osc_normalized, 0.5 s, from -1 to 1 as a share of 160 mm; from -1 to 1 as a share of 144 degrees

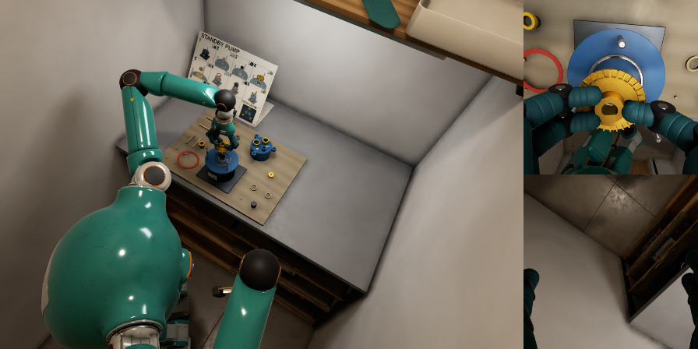R 325 -181 358, 0 0 -100, 0 100 0, 126, tips 0 -75 146, 12 74 147, -12 74 147. L 319 439 182, -3 3 -100, 78 -62 -4, 15, tips 0 17 129, 12 -15 131, -12 -15 131. Base. Camera 241 -353 1145, 18 55 -82, 98 -16 11

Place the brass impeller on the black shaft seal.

[0.000, 0.000, 0.000, 0.000, 0.000, 0.000, -1.00, 0.000, 0.000, 0.000, 0.000, 0.000, 0.000, 0.000, 0.000, 0.000, -0.007, -0.045, -0.066, 0.002, 0.002, -0.024, 0.99, 0.000, 0.000, 0.000, 0.000, 0.000, 0.000, 0.000, 0.000, 0.000, 0.000, 0.000, 0.000]
